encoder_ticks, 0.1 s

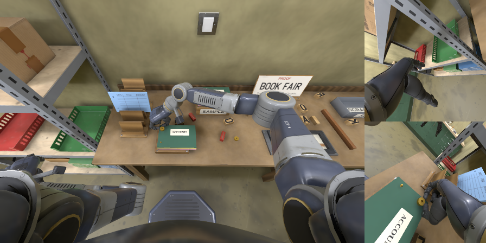R joints 8 73 -94 68 103 -52 -49, 453 109 54, 0 0 -100, -16 99 0, 2, tips 12 33 108, 22 56 109, 7 44 70, -9 39 63, -22 40 57. L joints -14 13 98 122 14 -80 -60, 228 544 84, -7 34 -94, -85 -51 -13, 96, tips 15 12 123, 21 -106 124, 4 -106 125, -13 -107 122, -28 -104 102. Torso joints 599. Base. Head 0 56. Camera 105 1 628, 56 0 -83, 0 -100 0
2143,2873,977,2823,3217,1451,1488,2,12,33,108,22,56,109,7,44,70,-9,39,63,-22,40,57,1886,2193,3158,3432,2205,1138,1368,96,15,12,123,21,-106,124,4,-106,125,-13,-107,122,-28,-104,102,599,0,0,2048,2049,2685

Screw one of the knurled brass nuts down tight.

2145,2873,975,2831,3215,1453,1494,0,20,37,105,21,49,105,7,44,70,-9,39,63,-21,39,57,1887,2192,3160,3434,2208,1136,1367,96,15,12,123,21,-106,124,4,-106,125,-13,-107,122,-28,-104,102,599,0,0,2048,2049,2685
